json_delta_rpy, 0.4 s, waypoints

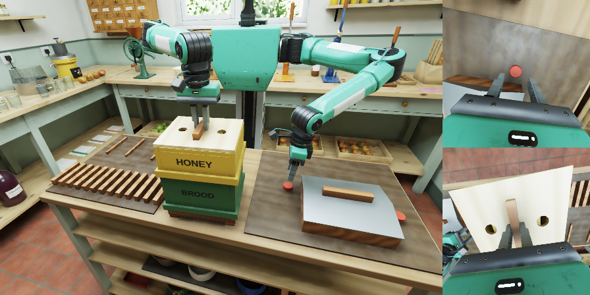R 732 -8 306, 0 0 -100, 7 -100 0, 17. L 610 267 91, 0 -10 -99, -100 0 0, 52. Camera 1273 218 587, -81 -25 -52, -28 96 -4

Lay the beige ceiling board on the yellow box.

{"right": {"position": {"x": 0.7, "y": 0.1, "z": 0.1}, "rotation": {"roll": -0.1, "pitch": 0.0, "yaw": 0.0}, "grip": 0.33}, "left": {"position": {"x": -0.5, "y": 0.1, "z": -33.0}}}
